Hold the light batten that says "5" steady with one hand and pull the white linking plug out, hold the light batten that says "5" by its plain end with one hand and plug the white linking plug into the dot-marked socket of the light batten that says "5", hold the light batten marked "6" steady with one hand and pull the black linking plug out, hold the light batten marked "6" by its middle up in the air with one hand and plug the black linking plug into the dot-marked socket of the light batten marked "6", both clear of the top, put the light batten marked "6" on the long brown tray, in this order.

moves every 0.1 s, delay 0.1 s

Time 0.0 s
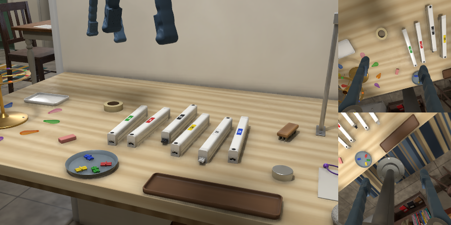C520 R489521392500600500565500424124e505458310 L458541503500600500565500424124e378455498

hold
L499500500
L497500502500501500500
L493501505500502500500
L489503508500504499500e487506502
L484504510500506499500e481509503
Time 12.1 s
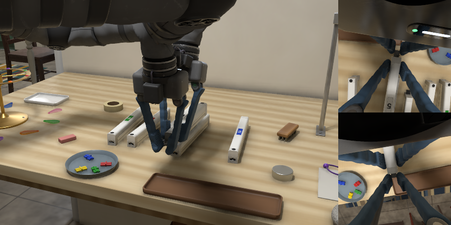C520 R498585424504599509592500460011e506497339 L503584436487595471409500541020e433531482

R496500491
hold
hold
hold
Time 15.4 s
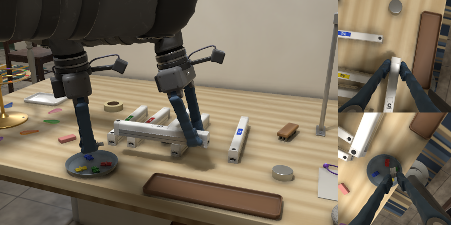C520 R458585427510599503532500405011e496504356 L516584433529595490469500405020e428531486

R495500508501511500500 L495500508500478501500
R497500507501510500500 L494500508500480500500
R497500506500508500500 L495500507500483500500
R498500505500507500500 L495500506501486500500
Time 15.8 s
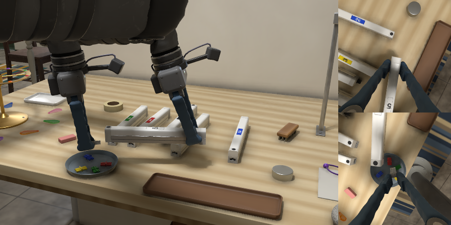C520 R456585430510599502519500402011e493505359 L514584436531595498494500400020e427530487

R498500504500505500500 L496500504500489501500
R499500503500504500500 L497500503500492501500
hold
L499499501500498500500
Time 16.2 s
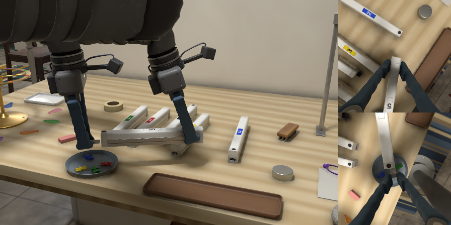C520 R456585431510599501512500401011e492505361 L513584437531595503509500400020e427530487

hold
hold
L500500500
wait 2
R500501500
R501501500
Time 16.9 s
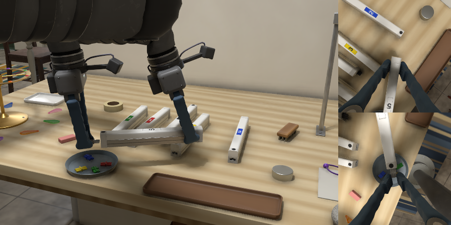C520 R456585432510599501511500401011e492505361 L513584438531595503511500401020e427529487

R503501500
R504501501
R505500501
R504500501
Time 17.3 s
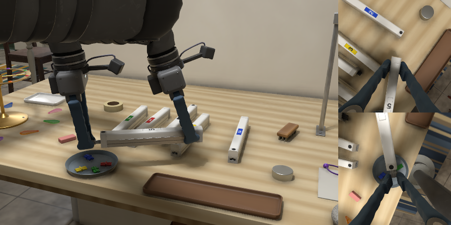C520 R456586432510599501511500401011e492505361 L513584438531595503511500401020e427529487

R503500500
hold
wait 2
R505500500
R508500501
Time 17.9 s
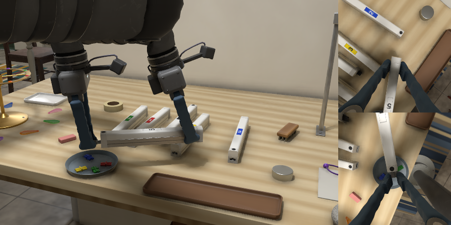C520 R457586432510600501511500401011e492505360 L513584438531595503511500401020e427529487

R511500501
R512500501
R514500501501501499500e504502495
R514500501e504502495 L497501499
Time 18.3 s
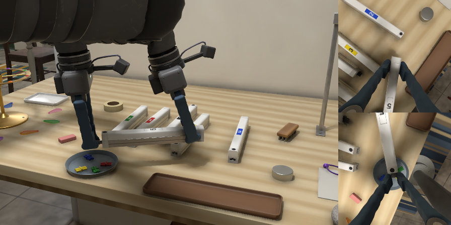C520 R459586432509600501511500401011e493505360 L513584438531595504511500401020e428529487

R513500501e503502496
R508500501
R504499501
R499499500
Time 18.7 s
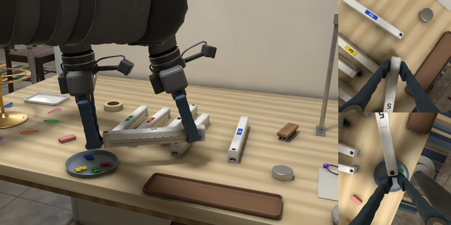C520 R461586432509600501511500401011e494506359 L514584438532595504511500401020e428529487

R495499499
R492500499
hold
hold
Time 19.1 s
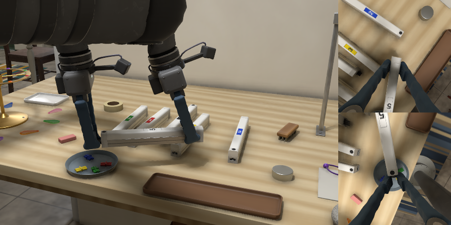C520 R459586432510599502510501401011e493506359 L513584437531595503511500401020e428529487

hold
hold
R497500500499500501518
hold
hold
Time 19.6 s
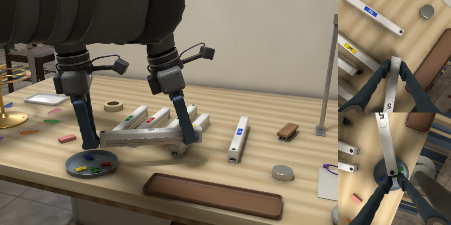C520 R459586432510599501510500401011e493506360 L512585437530595503511500401020e427529487

R498500499500500500500
hold
hold
R497500500
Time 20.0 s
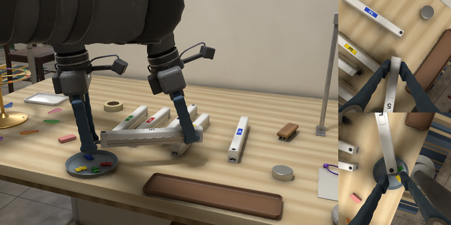C520 R458586432510599501510500401030e493506360 L513584438531595503511500401020e427529487

R493500500
R487499499500499500500 L500500500500501500500
R482499497500498500500 L501500500500504500500
R483499497500495500500 L502500501500509500500
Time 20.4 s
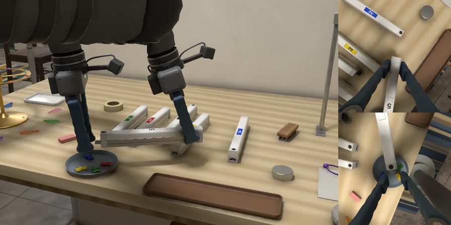C520 R456586432510599501510500401030e492506361 L513584438531595503510500401020e427529487

R489499497500492500500 L503500502500514500500
R496500497500490500500 L503500502500519500500e494505502
R501500497500489500500 L503500502500521500500
R503500497500488500500 L503500502500523500500
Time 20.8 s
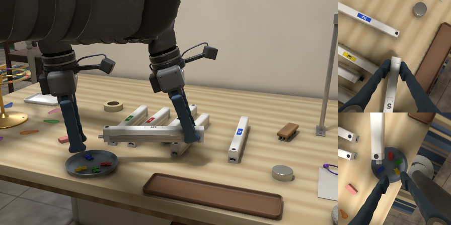C520 R452585431510599502520500402030e491505361 L514584438531595498493500400020e426530488

R504500497500488500500 L504500502500523500500
R505500497500488500500 L504500502500523500500
R506500497500488500500e505500494 L504500502500523500500
R507500497500488500500 L504500502500523500500
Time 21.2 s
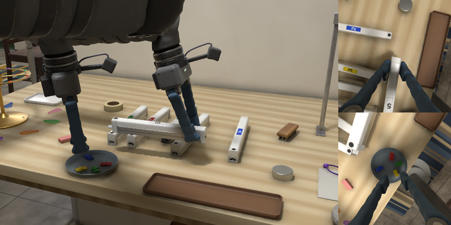C520 R453585430510599504533500406030e493504360 L515584439529595490467500406020e425531488

R507500497500488500500 L504500502500523500500
R508500497500489500500 L504500502500523501500
R509500497500489500500 L503500502500523501500
R511500498500489500500 L503499502500523500500
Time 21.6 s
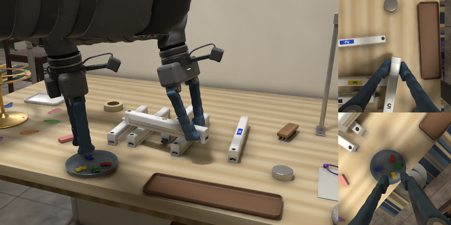C520 R455585429509599505544500410030e495503358 L516585439526595483446500416020e425531488

R512500498500488500500 L503499502500523500500
R512500499500488500500 L504499502500523500500
R513500499500488500500 L504500502500523500500
R514500499500488500500 L504500502500523500500
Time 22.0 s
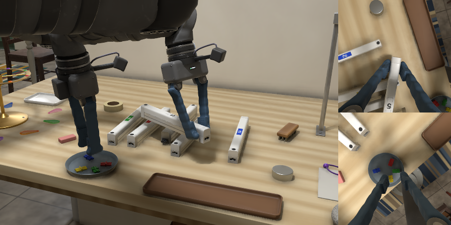C520 R460585428509599506557500418030e497502355 L517584440520595476423500436020e427531487

R515500500500488500500 L503500503501523500500
R516500500500488500500 L503499502501523500500
R517500501500488500500 L503500502501524500500
R517500502500488500500 L503500503500523500500
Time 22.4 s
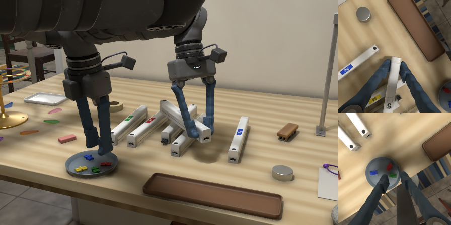C520 R465585428508599507568500427030e499500352 L518584441513595472409500459020e430531485

R517500503500488500500 L503500502500523500500
R518500503500489500500 L503500503500523500500
R519500503500489500500 L503500503501523500500
R520500504500489500500 L503500503501523500500
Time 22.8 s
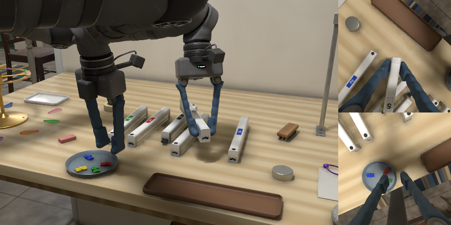C520 R471585429506599508578500437030e500499350 L519584442504595469401500486020e435530481

R520500505500488500500e502501496 L503500503501523500500
R520500507500488500500e502501497 L503500503501523500500
R520500507500488500500e501501498 L504499503501523500500
R520500508500489500500e501500499 L503500503501523500500
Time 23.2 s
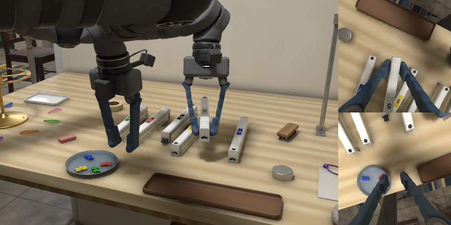C520 R477585430505599509586500448030e501499349 L521584443496595469401500513020e440529477

R520500507500489499500 L503501503500522500500
R516500506500491500500 L502508503500518500500
R511500505500493500500 L502518502500512500500
R506500503 L501527501501506500500
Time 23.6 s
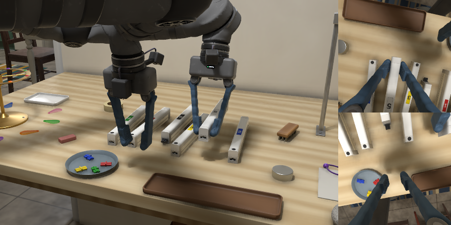C520 R484585433504600509591500459030e501499349 L522586444489595471407500536020e445527472

R503500502 L500529500501503500500
L500525500
L500520500
L501515501
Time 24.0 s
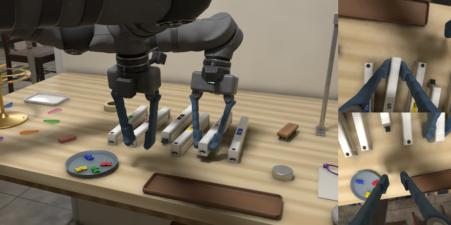C520 R485585433504600509592500461030e501499349 L522595444487595472408500540020e447531469

L501510500
L500507500
hold
L500501500
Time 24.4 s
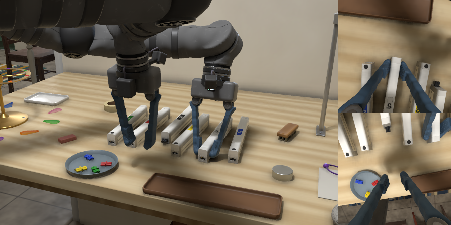C520 R485585433504599509592500461030e501499349 L522598444487595472408500540020e447533467

hold
hold
L500500500500500500510
hold
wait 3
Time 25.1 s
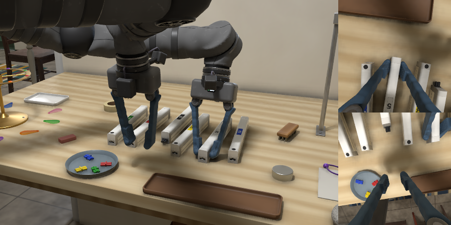C520 R485585433504599509592500461030e501499349 L522598444488595472408500540020e447533467

hold
L500498500
L500495500
L500488500
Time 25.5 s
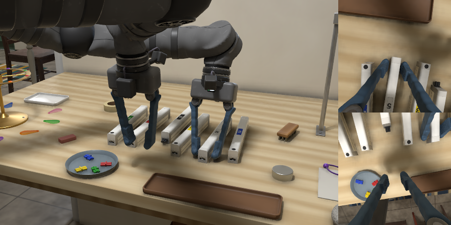C520 R485585433504599509592500461030e501499349 L522598444488595472408500540030e447533467

L500481500
L499474503
L497471510502500499500
L493474524505500498500
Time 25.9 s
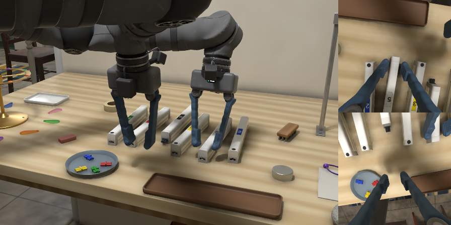C520 R485585433504599509592500461030e501499349 L522592444488595472408500540030e446531469

L489484540509500496500
L485494553511500496500
L483500561513499495500
L482502562513499495500
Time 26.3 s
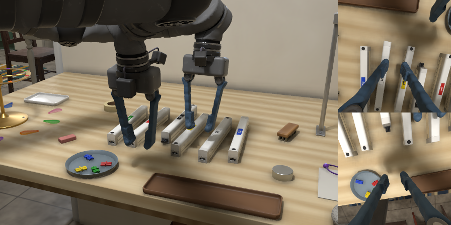C520 R485585433504599509592500461030e501499349 L518586457492598482408500540030e441528477

L482503561514499494500
L484502556513500495500
L486501550511500495500
L488501543510500496500
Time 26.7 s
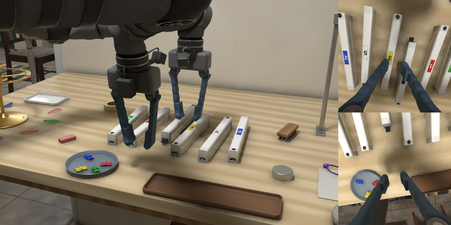C520 R485585433504599509592500461030e501499349 L512587477499600497408500539030e431528485

L490502536508500497500
L493501526506500498500
hold
L498500505
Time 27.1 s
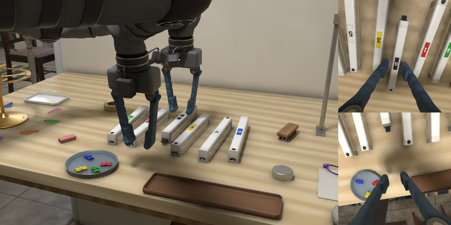C520 R485585433504599509592500461030e501499349 L509588488502600505408500539030e425528490

hold
hold
hold
L500507500
L499514501
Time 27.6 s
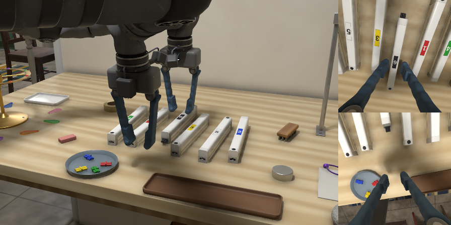C520 R485585433504599509592500461030e501499349 L509588489503600506408500539030e424528490

L499521500
L500522500
L500520500
L500518500
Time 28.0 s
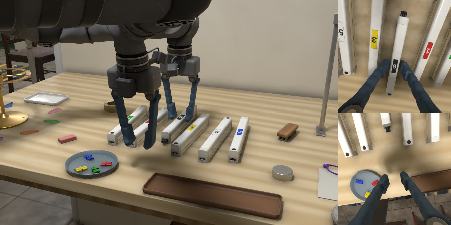C520 R485585433504599509592500461030e501499349 L509594490502600506408500539030e424530489

L500514500
L500510500
L500506500
hold
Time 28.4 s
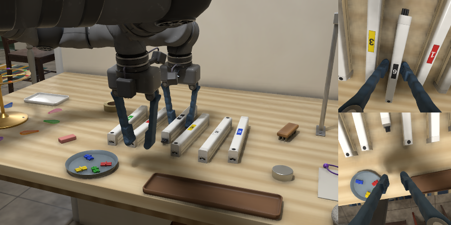C520 R485585433504599509592500461030e501499349 L509598490502600506408500539030e424533488

L500501500
hold
hold
L500500500500499500470
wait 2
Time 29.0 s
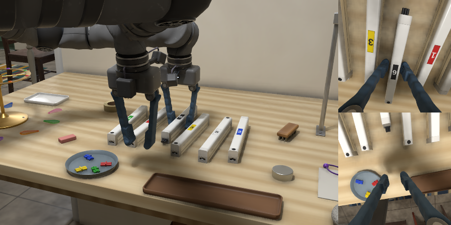C520 R485585433504599509592500461030e501499349 L509599490503600506408500539030e424533488

hold
hold
hold
hold
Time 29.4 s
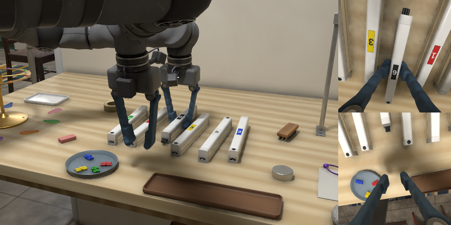C520 R485585433504599509592500461030e501499349 L509599490502600506408500538020e424533488

hold
L500498500
L500495500
L500488500
L500480500
L500472500
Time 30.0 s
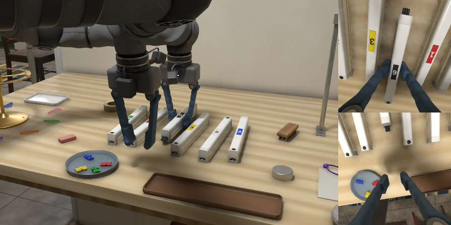C520 R485585433504599509592500461030e501499349 L509597490503600506408500538020e424532488

L500466498
R501500503 L496469490
R503500508 L490478478
R505500513501500499500 L485489469500501500500
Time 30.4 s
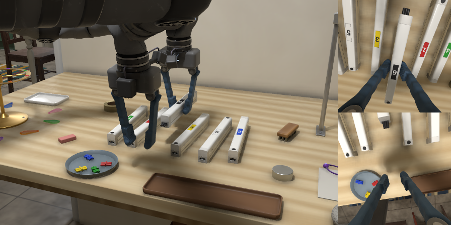C520 R485585434504599509592500461030e501499349 L508587488503600506408500538020e423528490

R506501516 L484496466
R507501517 L487499473
R508501518 L493500483
R507500518 L497500492499500501500
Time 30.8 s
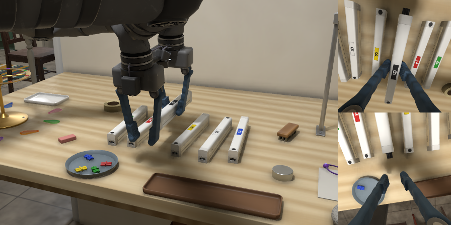C520 R487586438504599510592500461030e499499352 L504585479504600507408501539020e420527493

R507500517
R506500515
R506500513
R504500510
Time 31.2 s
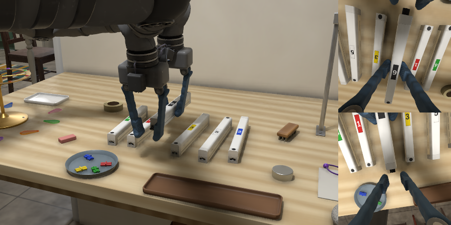C520 R489586444504599510592500461030e495500357 L503585477503600506408500539020e420527493

R503500508
R502500505
hold
hold
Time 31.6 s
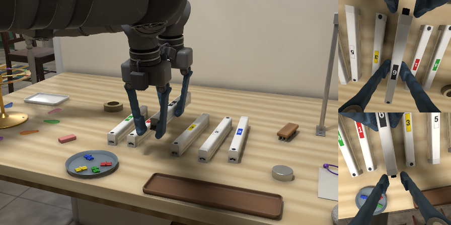C520 R490586447504599510592500461030e493501360 L503585477503600506408500539020e420527493

hold
R500500500500500500470
hold
hold
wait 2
